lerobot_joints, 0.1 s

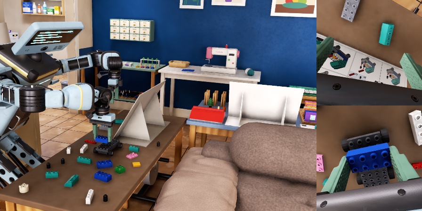R joints 129 42 -97 94 93 -85 -25, 564 -232 80, 1 1 -100, -97 24 -1, 62. L joints 136 34 -92 98 100 -93 64, 529 151 167, 0 0 -100, 0 100 0, 110. Torso joints 298. Base. Camera 946 -1623 655, -9 96 -28, 99 10 4
{"right_j1.pos": 128.6, "right_j2.pos": 42.2, "right_j3.pos": -97.5, "right_j4.pos": 93.9, "right_j5.pos": 93.1, "right_j6.pos": -84.9, "right_j7.pos": -25.0, "right_grip.pos": 57, "left_j1.pos": 135.9, "left_j2.pos": 34.1, "left_j3.pos": -92.0, "left_j4.pos": 98.0, "left_j5.pos": 100.4, "left_j6.pos": -93.2, "left_j7.pos": 64.1, "left_grip.pos": 100, "t1.pos": 298.5, "forward.pos": 0.0, "left.pos": 0.0, "turn_left.pos": 0.0}

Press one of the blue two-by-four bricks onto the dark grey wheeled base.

{"right_j1.pos": 128.0, "right_j2.pos": 42.9, "right_j3.pos": -98.9, "right_j4.pos": 93.6, "right_j5.pos": 92.1, "right_j6.pos": -83.0, "right_j7.pos": -26.2, "right_grip.pos": 48, "left_j1.pos": 135.8, "left_j2.pos": 34.1, "left_j3.pos": -92.0, "left_j4.pos": 98.0, "left_j5.pos": 100.4, "left_j6.pos": -93.2, "left_j7.pos": 64.1, "left_grip.pos": 100, "t1.pos": 298.8, "forward.pos": 0.0, "left.pos": 0.0, "turn_left.pos": 0.0}
